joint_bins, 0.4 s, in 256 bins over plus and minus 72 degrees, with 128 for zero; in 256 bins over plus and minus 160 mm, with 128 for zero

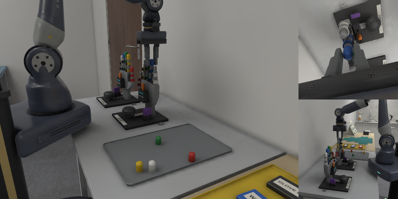R joints 42 19 93 0 68 83, 353 -261 243, 0 0 -100, -82 57 0, 25. Torso joints 472. Base. Camera -424 -663 362, 84 45 -30, 47 -88 0

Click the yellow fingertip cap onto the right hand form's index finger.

128 126 125 128 133 128 57 128 128 128 128
